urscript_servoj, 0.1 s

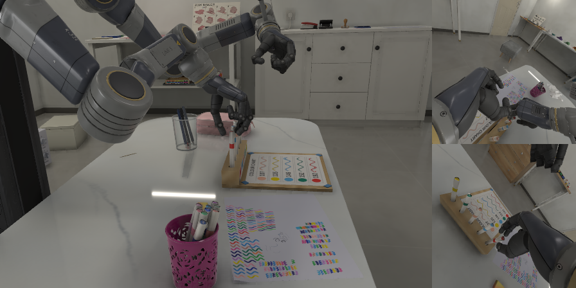R joints 4 50 -78 93 16 -85 58, 444 88 144, 2 -6 -100, 94 34 0, 22, tips 15 28 124, 24 65 125, 6 66 126, -10 41 64, -22 40 58. L joints 45 53 -47 72 96 -85 7, 529 153 287, -40 -74 -54, -90 43 8, 14, tips 17 -27 107, 17 -67 108, 7 -43 74, -10 -40 66, -22 -39 59. Torso joints 378. Base. Camera 550 -766 404, -16 93 -33, 99 15 -3
servoj([0.0648, 0.8718, -1.3650, 1.6247, 0.2781, -1.4791, 1.0176]) # right
rq_move(196) # right
set_thumb([0.015, 0.028, 0.124]) # right
set_index([0.024, 0.065, 0.125]) # right
set_middle([0.006, 0.066, 0.126]) # right
set_ring([-0.010, 0.041, 0.064]) # right
set_little([-0.022, 0.040, 0.058]) # right
servoj([0.7934, 0.9196, -0.8282, 1.2511, 1.6723, -1.4833, 0.1263]) # left
rq_move(219) # left
set_thumb([0.017, -0.027, 0.107]) # left
set_index([0.017, -0.067, 0.108]) # left
set_middle([0.007, -0.043, 0.074]) # left
set_ring([-0.010, -0.040, 0.066]) # left
set_little([-0.022, -0.039, 0.059]) # left
set_torso([0.378])
set_base([0.000, 0.000, 0.0000])

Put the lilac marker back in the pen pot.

servoj([0.0466, 0.9301, -1.3289, 1.6574, 0.3346, -1.5429, 1.0149]) # right
rq_move(195) # right
set_index([0.024, 0.066, 0.125]) # right
set_middle([0.007, 0.066, 0.126]) # right
set_ring([-0.010, 0.041, 0.066]) # right
rq_move(218) # left
set_thumb([0.017, -0.026, 0.107]) # left
set_middle([0.007, -0.044, 0.073]) # left
set_little([-0.021, -0.040, 0.059]) # left
